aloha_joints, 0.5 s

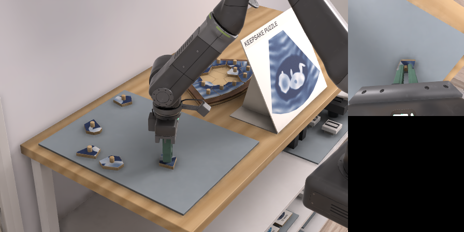R joints -35 50 92 0 38 0, 492 222 29, 0 0 -100, -57 82 0, 11. Torso joints 456. Base. Camera -273 1090 874, 55 -64 -53, -76 -66 1
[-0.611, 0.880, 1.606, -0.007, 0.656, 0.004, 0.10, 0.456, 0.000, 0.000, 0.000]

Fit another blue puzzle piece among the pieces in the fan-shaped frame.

[-0.598, 0.839, 1.597, -0.006, 0.708, -0.018, 0.00, 0.456, 0.000, 0.000, 0.000]
